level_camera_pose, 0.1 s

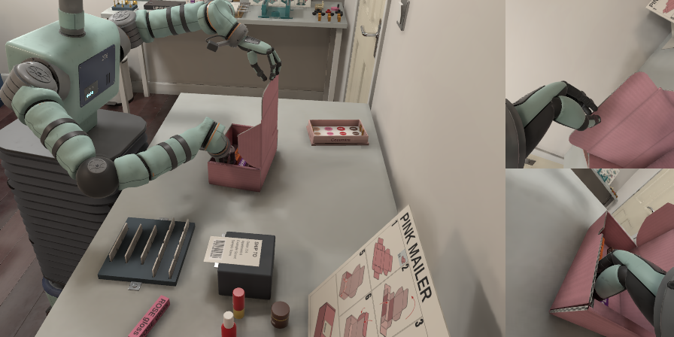R -70 711 1025, 1 100 0, 44 0 90, 0, tips 8 30 103, 19 40 105, 3 42 105. L 45 434 1070, 29 95 -8, -92 30 24, 8, tips 12 -30 104, 18 -50 105, 3 -53 104. Base. Camera 726, 1 56 83, 100 -1 0
R482678506501600500544500590000t500500500i500500500m500500500 L511609517529595492408530524008t500500500i500500500m500500500 B500500500

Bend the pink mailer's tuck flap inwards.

R483680506500600500544500590000t504502501i500503501m500501501 L512613517527596493407528524001t500497500i500505500m500502501
